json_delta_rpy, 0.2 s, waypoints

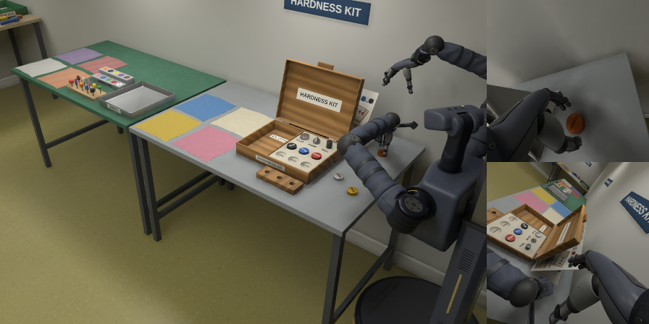R 407 -229 360, 0 0 -100, 100 0 0, 96, tips 15 -12 123, 21 106 124, 4 106 125, -13 107 122, -28 104 102. L 437 -267 36, 0 0 -100, -64 77 0, 62, tips 15 -8 124, 23 -86 126, 6 -86 126, -10 -40 66, -21 -39 59. Base. Camera -400 1415 1123, 61 -58 -55, -69 -72 -1

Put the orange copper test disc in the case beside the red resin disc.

{"right": {"position": {"x": 0.3, "y": 0.1, "z": -0.1}}, "left": {"position": {"x": -0.3, "y": 1.2, "z": -10.2}, "thumb": {"thumb_x": 0.1, "thumb_y": 0.3, "thumb_z": 0.0}, "index": {"index_x": 0.0, "index_y": -0.2, "index_z": 0.0}, "middle": {"middle_x": 0.0, "middle_y": -0.2, "middle_z": 0.0}, "ring": {"ring_x": -0.1, "ring_y": -0.1, "ring_z": -0.7}, "little": {"little_x": 0.3, "little_y": 0.0, "little_z": 0.0}}, "base": {"forward": -0.2, "left": 0.0, "turn_left": 0.0}}
